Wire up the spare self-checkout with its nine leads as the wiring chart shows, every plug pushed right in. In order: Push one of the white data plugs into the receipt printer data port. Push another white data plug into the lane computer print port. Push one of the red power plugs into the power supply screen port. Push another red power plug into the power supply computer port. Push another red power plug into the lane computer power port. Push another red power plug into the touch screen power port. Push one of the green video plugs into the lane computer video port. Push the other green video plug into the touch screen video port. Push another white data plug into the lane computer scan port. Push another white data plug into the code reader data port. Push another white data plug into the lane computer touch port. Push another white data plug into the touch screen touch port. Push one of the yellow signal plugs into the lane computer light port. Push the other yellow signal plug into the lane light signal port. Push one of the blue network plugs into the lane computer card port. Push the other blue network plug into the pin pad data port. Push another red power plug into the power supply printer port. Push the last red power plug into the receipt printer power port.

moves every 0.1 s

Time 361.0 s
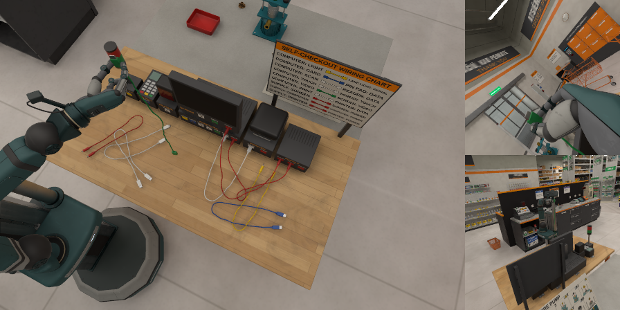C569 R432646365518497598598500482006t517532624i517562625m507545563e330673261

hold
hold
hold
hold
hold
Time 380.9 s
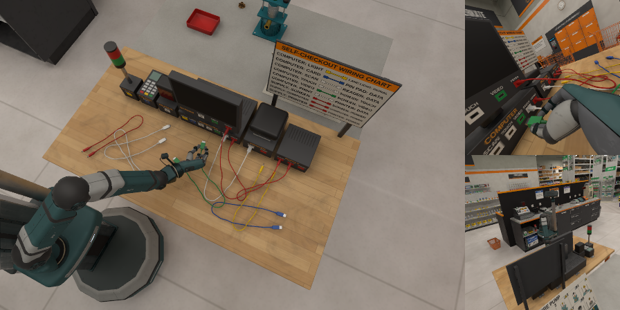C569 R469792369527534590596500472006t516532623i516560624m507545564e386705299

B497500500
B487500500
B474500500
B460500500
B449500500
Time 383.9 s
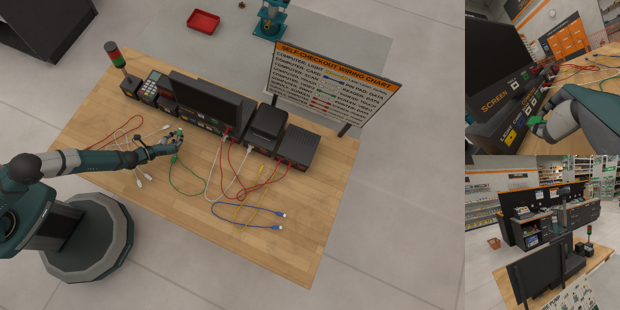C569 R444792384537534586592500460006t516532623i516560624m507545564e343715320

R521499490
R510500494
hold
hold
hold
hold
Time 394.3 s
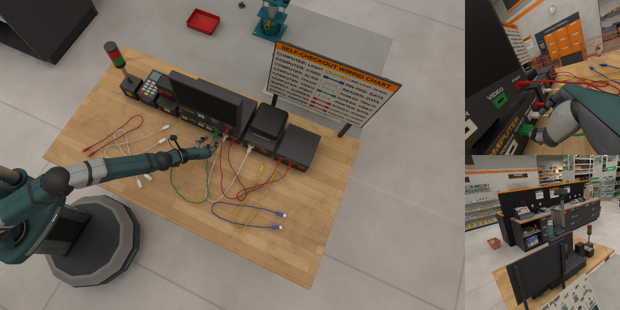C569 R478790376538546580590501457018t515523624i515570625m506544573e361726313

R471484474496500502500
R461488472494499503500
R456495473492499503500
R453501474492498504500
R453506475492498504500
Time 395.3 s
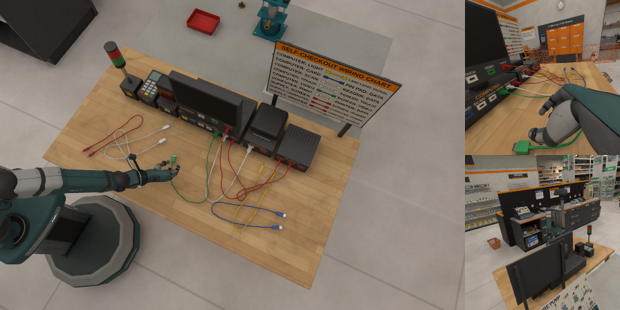C569 R436793349530567568592500461018t515523624i515570625m507544574e340694301

R479511490496499502500
R489506495
hold
hold
hold
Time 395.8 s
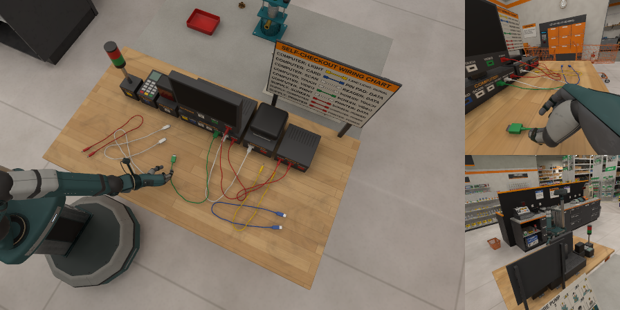C569 R431796346528569567592500462018t515523624i515570625m507544574e339692300

R502501505497498501500
R503503511494495502500
R505506518491492503500
R506507522489490503500
R507507522488489504500
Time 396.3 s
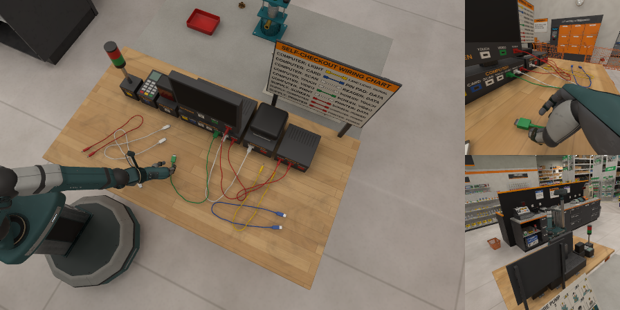C569 R433799353517579559596499473018t515523624i515570625m507544574e341694303

R506507520489490503500
R504509514493493502500
R502513509496496501500
R501514504
R500513501499499500500
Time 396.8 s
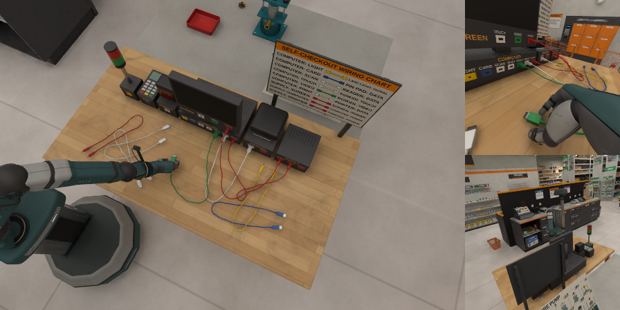C569 R434805358509585552598500482018t516523624i515570625m507544574e344699307

R500508500
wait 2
R500504500t499504500i500496500
R500502500
hold
Rt499504500i500495500
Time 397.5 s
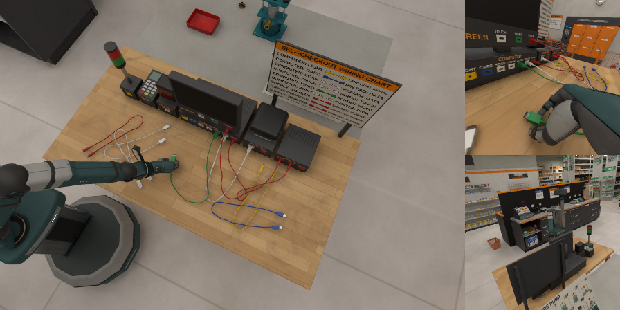C569 R434805359509585552599500483014t516526624i516568625m506544574e345700307

Rt499504500
Ri500495500
Rt499504500i500495500
Rt499504500i500494500
R499504499502502500500t499504500i500494500
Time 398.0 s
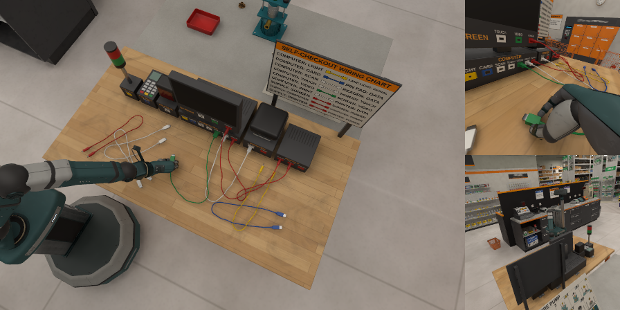C569 R434805358509585552599500483008t516530625i516563626m506544574e345700307

R499506499505504500500t499502499i500496499
R498506499508506499500t499506498i500493497m500500498
R498506498511508498500t500510497i501489496m500500497
R498505498513508497500
R498505498514508497500t500510497m500500497
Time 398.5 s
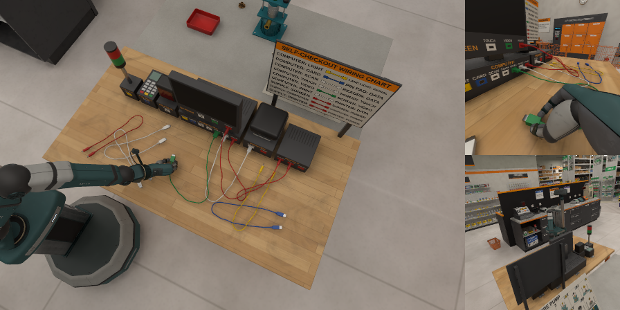C569 R434806358519575563596499472006t516531624i515561625m507544572e345700307

R498505498513507496500m500500497
R498505499512506496500m500500497
R498505499511505497500
R499504499511505497500m500500497
R498505499511504496500
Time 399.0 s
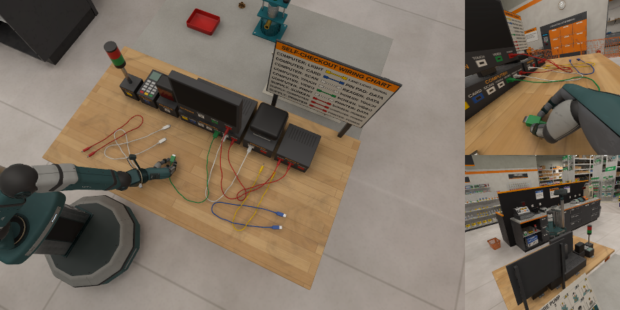C569 R434806358530559575593500462006t516531624i515561625m507544568e348703308

R498505499512504496500
R499504499510503496500m500500497
R499503499507502498500
R499503500504501499500
Rm500501498
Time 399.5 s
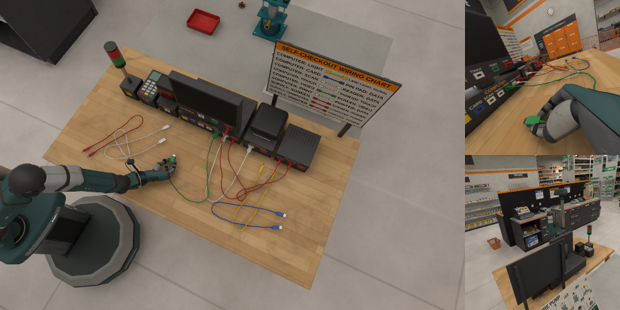C569 R433806358537546581591500458006t516532624i515562625m507544564e350707309

hold
hold
Rt500505499i501495499
Rt500499500i500499500m500499501
Rt500498500i500502500
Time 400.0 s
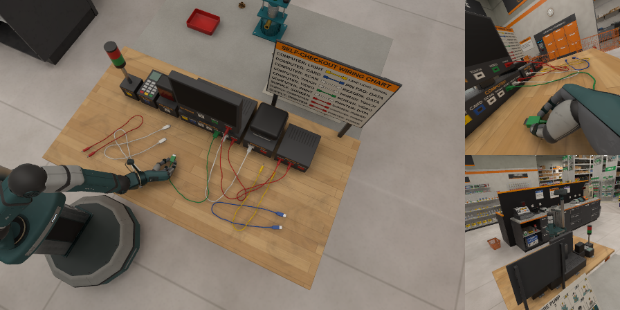C569 R433806358537545581591500458008t516530624i516562626m507545563e351707310

hold
hold
R500501499
hold
Ri499502500
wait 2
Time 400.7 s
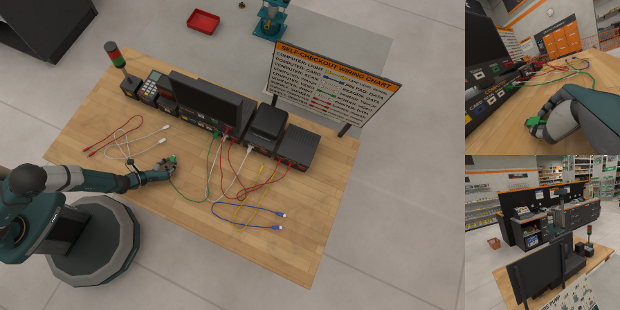C569 R433806358537545581591500458009t516529624i516563625m507544564e351707310

hold
Rt499509498i500492498m499499509
Rt501519494i503482494m499499507
Rt502527490i505474489m500500502
Rt502526490m500500497
Ri505475489
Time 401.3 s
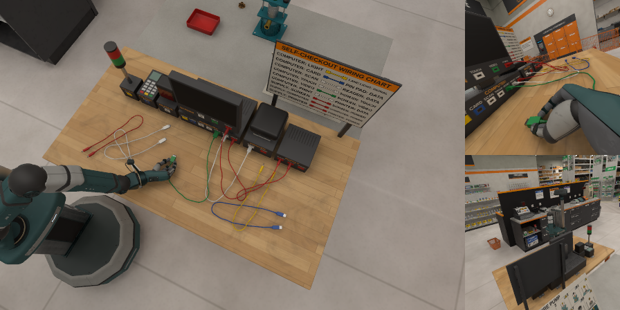C569 R434806358538545581591500458005t516532624i515561625m506543568e351707310

Rm500500497
Rm500500497
hold
R500497500m500501498
R500488500
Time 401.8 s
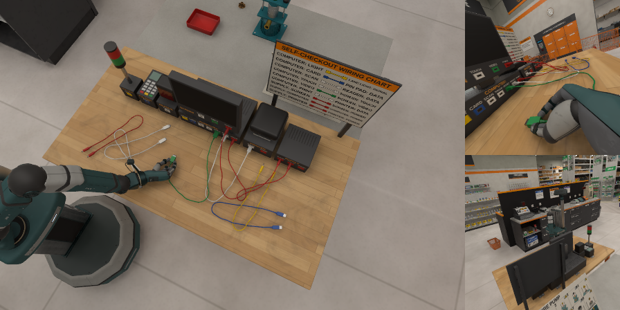C569 R434806358537546581591500458005t516532624i516561625m506544564e350707309

R506476501t502523491i504478491m500501498
R516466504500501500500t501515495i503485495m500501498
R528463508t500510497i502490497
R537465510500501501500i502489497
R543467511
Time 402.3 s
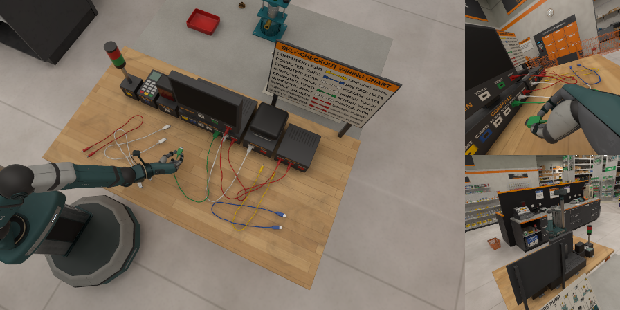C569 R446789362538546580590501457006t516532624i516562625m506545562e346701307

R545467511500501500500t501514496i502486495
R545468511500501500500t501516495i502483494m500500501
R545469511t502519493i503481492
R542472512500501500500t502522492i503478491
R536479513t502525491i504476490
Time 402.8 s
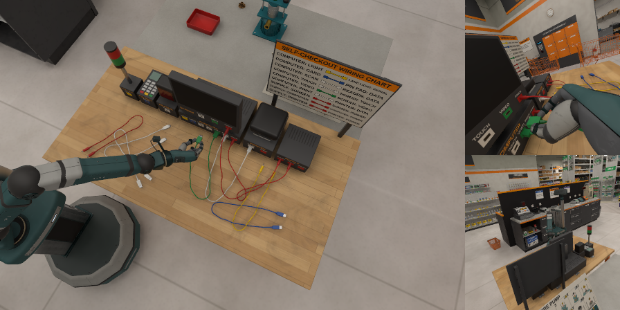C569 R468774369539546580590501456006t516532624i515561625m506545563e351706308

R529489515500500500500t503526489i505475489
R523499519500499500500
R517506520t505525490
R512509518501499500500
R507507512501499500500
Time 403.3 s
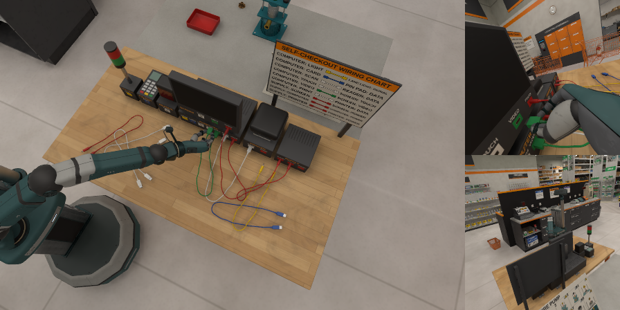C569 R478774379537546581590502458006t516532624i516560625m506545563e357718312

Rt503520493i503482493m500500499
Rt502512497i502490497
Rt502511497
hold
Rt501512496i501490497
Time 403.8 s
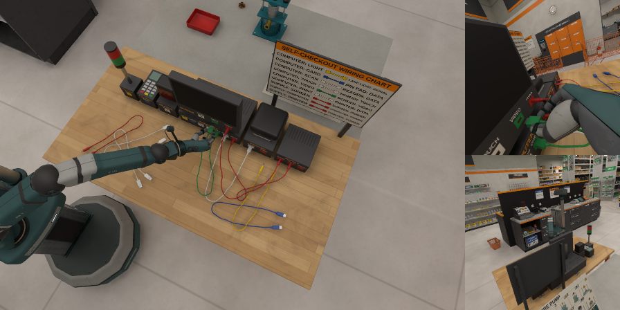C569 R478775379537546581591502458007t517531624i516561625m507545562e358720313

hold
R500499502500500499500t501513496i502488496m500500501
R501498504500499499500t501513496
R502497506500499499500i502487496
R503496506500499498500
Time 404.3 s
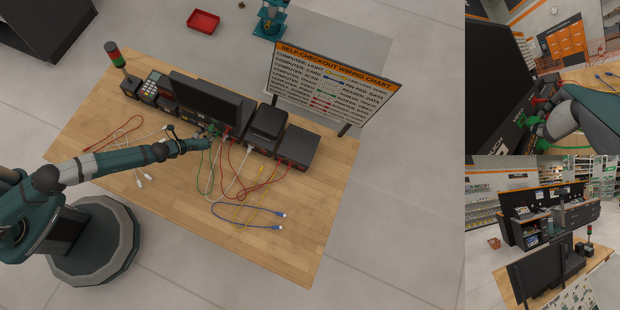C569 R479774381537546581591501459006t517532624i516561625m507545563e358721314

R503497505
R502499504
hold
R501501501
R502501501
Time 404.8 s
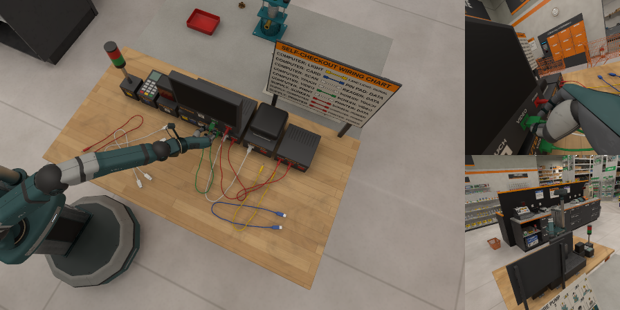C569 R480774383536545581591500459006t517532624i515561625m507545563e359723314

R502501501
R502500501
R501500501
R501501501
R501502501
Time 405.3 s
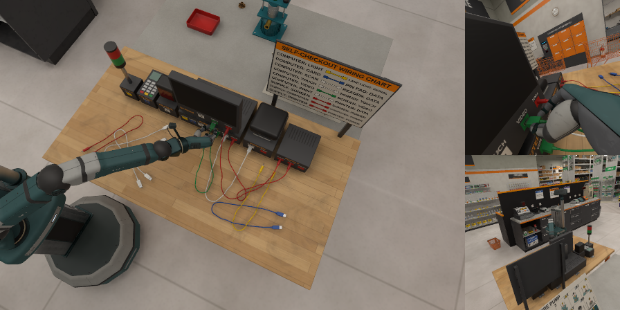C569 R480774383536545581591500459006t517532624i515561625m507545563e359724315

R502501500
R501499500t500517495i503483494
Rt501520493i504480492
R499499501t502523491i504477490
R498500502t502521492i503478491
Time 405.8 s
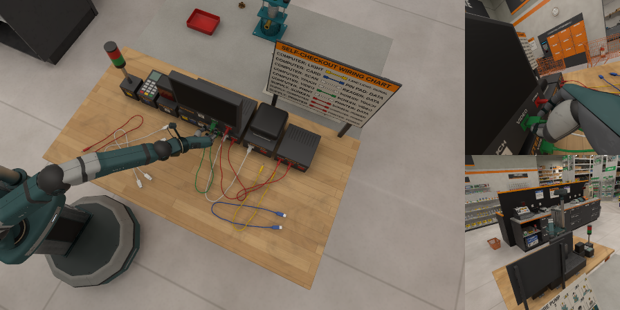C569 R480774383536545581591500459005t516532624i515561625m507545563e359724315

R498500502500499500500t501514496i502486495m500500499
R499500502i503485495
R501500502t501518494i503482493
Rt502521492i504479491
R501501504t503524490i505476489m500500501
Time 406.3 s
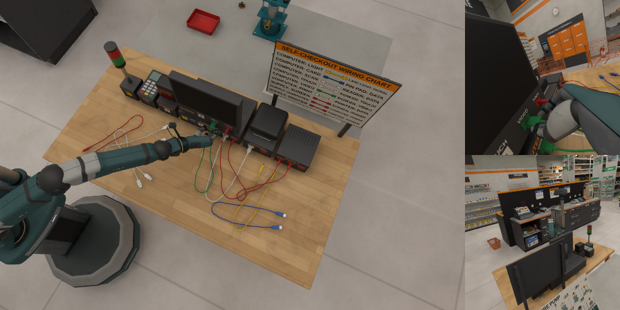C569 R480774384536545581591500459006t516532624i516561625m507545562e359725315

R501501504t504527489i505473488
Rt504530487i506471486
hold
hold
R500501503t506537480i508464479
R500501504t506539479i508462478
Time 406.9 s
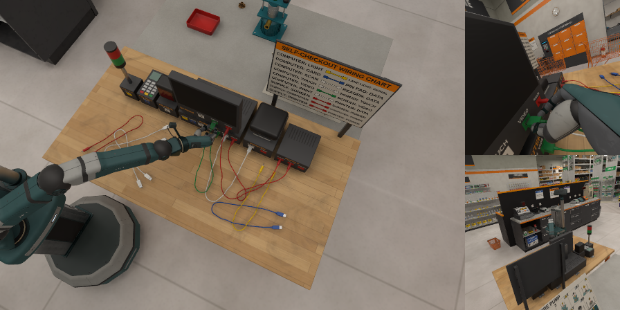C569 R480774384536545582591500460005t516533623i516561625m507545563e359725315

R501501504t506539478
Rt506539479i509461477
R501502505
hold
R500501504
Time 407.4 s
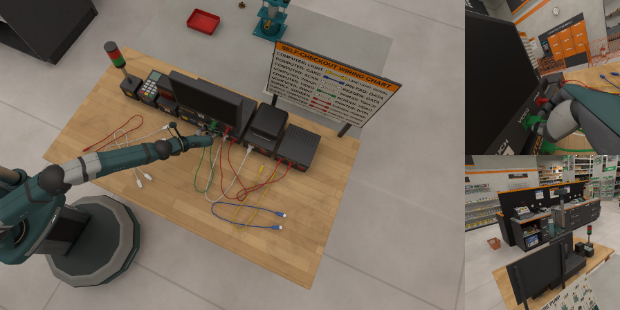C569 R481774384536545582591500460004t516534623i515561625m507545563e360726315

hold
R500501504
hold
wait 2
R499500505
hold
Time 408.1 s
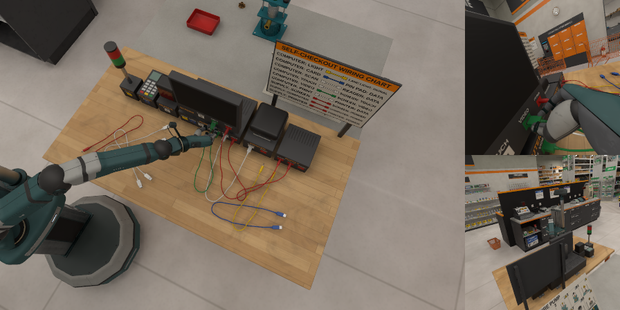C569 R480774384536545582592500460004t516534623i515561625m507545563e359725315

R498500505
R498500506
R499500507499499500500
R499501507
R499502508
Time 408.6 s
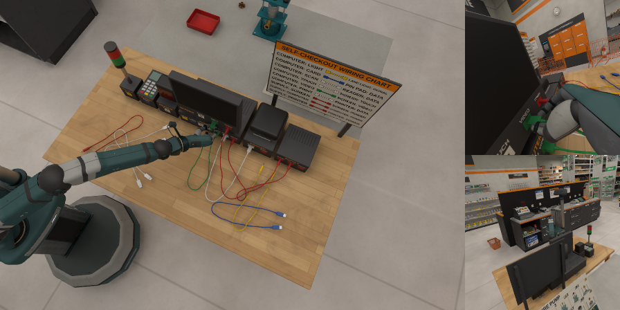C569 R480774385536546581592500460004t516534623i515561625m507545563e359725315

R499502509
R499502510500499500500
R499502511
R500502512
hold
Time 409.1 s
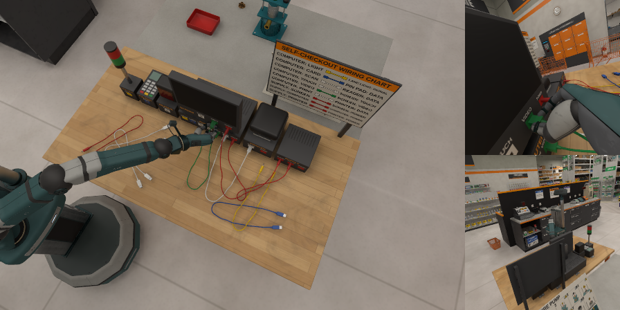C569 R481774386535545582592500460004t516534623i515562625m507545563e360726316

R500501508500499500500
R499501508
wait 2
R500501505t503521492i504478491
R500500503500500500500t501500500i500499500
R500500502t500498500i500502500
Rt500496500i500504500
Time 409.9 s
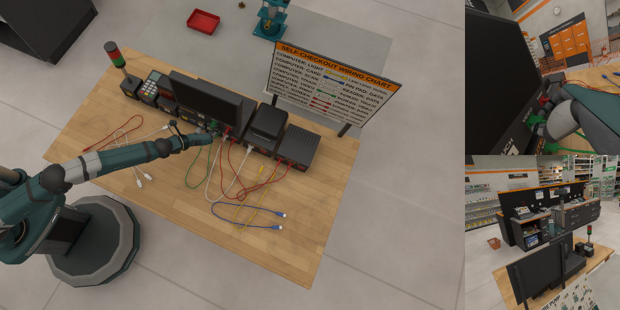C569 R481774386535545582592500460007t515532624i515564625m507545563e360727316

Rt500496500i500503500
R500500500
R499495497i500501500
R498489494
R494486489500501500500t500497500i500499500m500499505
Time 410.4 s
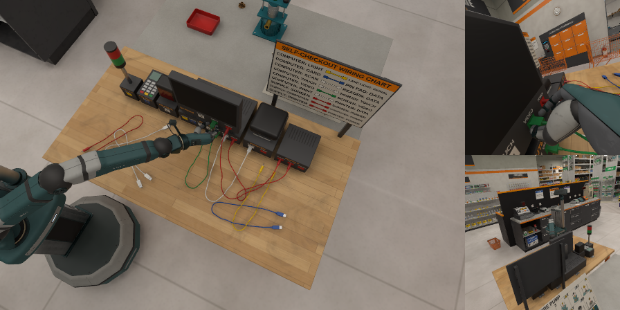C569 R480772386536545582592500460012t515529624i515567625m507545563e359725316

R492487484i500500501m500499506
R491491483500502500500t500498501i500501500m500500506
R492494487i500501500m500498504
R496497493m500498504
Rm500499504
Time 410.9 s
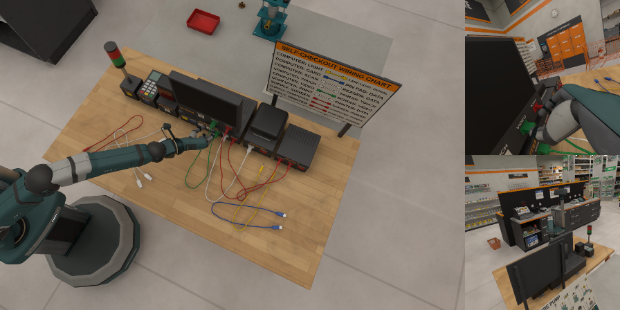C569 R477768379537545581591500458014t515526624i515568625m507542571e356716312

R500500500
hold
R499499499t500499500m499501501
R496498492500501500500
R491496483500502500500m500501501
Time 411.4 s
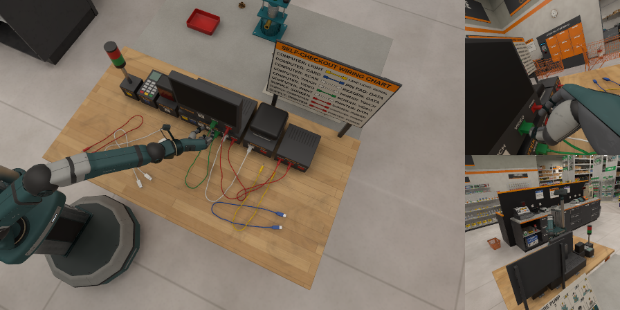C569 R476768377538545581591500458015t515525625i515568625m506543574e355715312

R485493471500503500500
R480492461500504500500
R477495454500505500500
R476499452500505501500
R477504454500505501500
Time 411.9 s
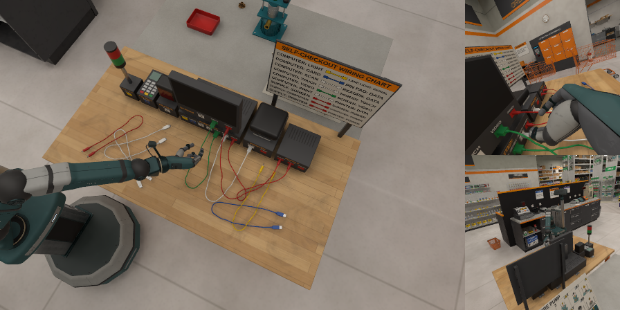C569 R466765356544545578587500451016t515525625i515568625m507544574e347700303

R479507459500505500500
R487507472
R494505487
R499503496
R500501499500500501500
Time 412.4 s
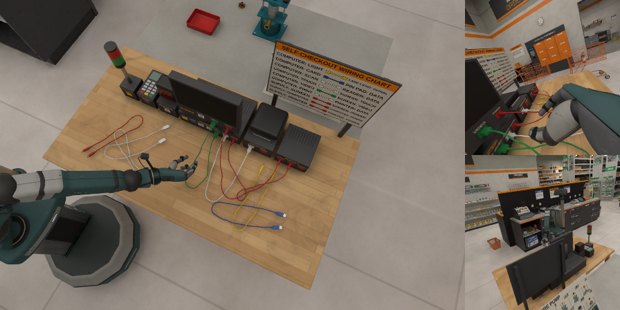C569 R461768346547545576585500447016t515525625i515568625m507544574e343695298

hold
R500499500500500500500
hold
Rt500496501i499506501
Rt500485502i499518502
Rt500472501i500530500
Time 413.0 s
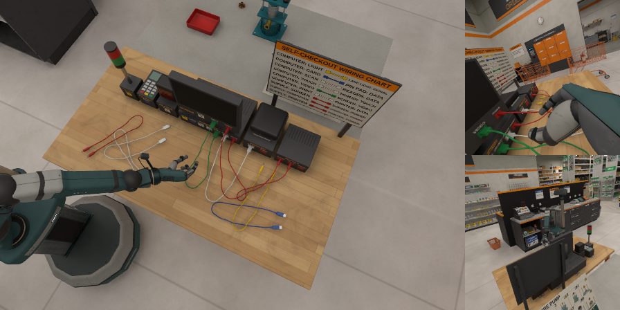C569 R461768346547545576585500447023t515521626i515575627m507544574e343695298

Rt500468498i501530497
Rt500476496i501520496
hold
hold
hold
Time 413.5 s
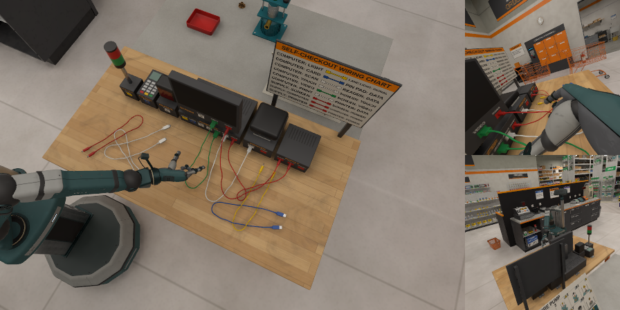C569 R461768346547545576585500447071t515488623i515605624m507544574e343695298

hold
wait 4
R493502501497499500500t500511502i500490502
R485503501494497500500t500516500i500482497
R474505502491495499500t500516498i500483496
R466506504488493499500t500512492i500486487
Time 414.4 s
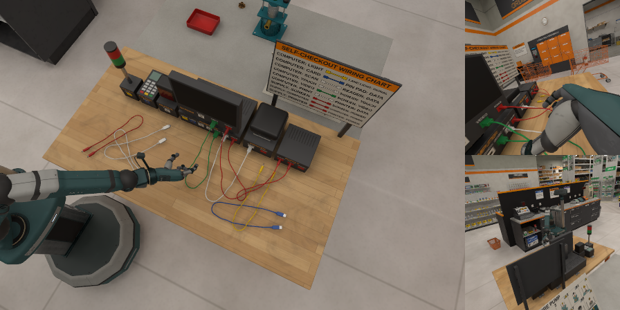C569 R455769346545550574587496451048t515502623i515588622m507544574e340693298

R460508505486491499500t501513485i501488486
R458508506485490499500t501510486i501489489
R458509506484490499500t501512489i501490494
R458509506485489499500t501509496i500498499
R458509506485489499500t500504498i500500499m500500499
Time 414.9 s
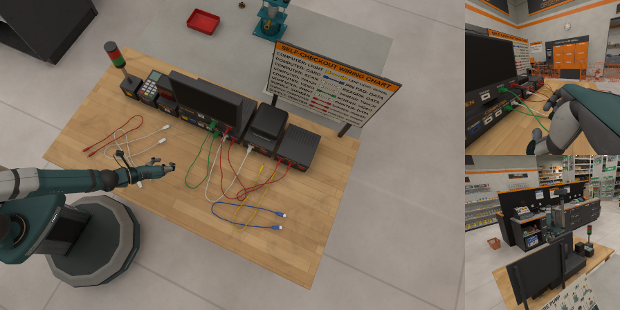C569 R434774348534568565593483469023t516520607i517572608m507544574e329685297

R458509507485489499500t500503500i500496500m499500500
R459508507486488499500i501495500
R459508507486488498500m500500501
R459508506486488498500t501503500
R460509506487487498500t500502499i500497499m500500499
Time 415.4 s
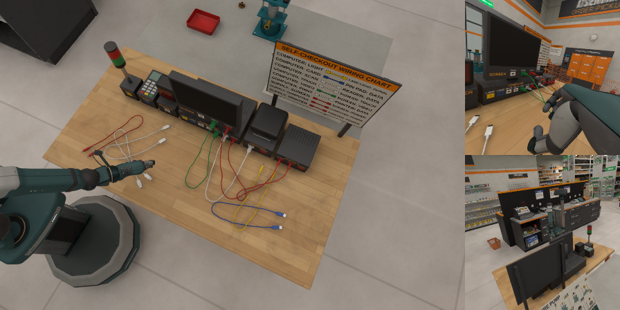C569 R412779350525582552596474494018t516523607i517569608m506544574e319680295

R461508506487487498500t501502500i499500500m500500499
R462508507488487498500t500501499i500498499
R464507506488488498500t500501500i500501500m500500501
R467506506490488498500
R475505505492491499500
